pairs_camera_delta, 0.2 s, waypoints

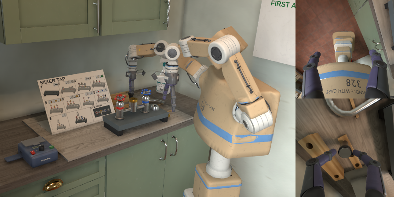R -106 -45 2202, -5 93 36, 19 36 -91, 42, tips 0 -30 146, 0 28 146. L 96 19 1537, -5 93 35, -22 -36 91, 126, tips 0 75 146, 0 -74 147. Base. Camera 864, 6 -93 -35

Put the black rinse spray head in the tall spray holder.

R: position x=-1 y=+7 z=+2 rotation rx=+0.0 ry=+0.0 rz=+0.1 grip=+2 thumb thumb_x=+0 thumb_y=-1 thumb_z=+1 index index_x=+0 index_y=+1 index_z=+1 | L: position x=+0 y=+0 z=+0 | base forward=+0 left=+0 turn_left=+0.0
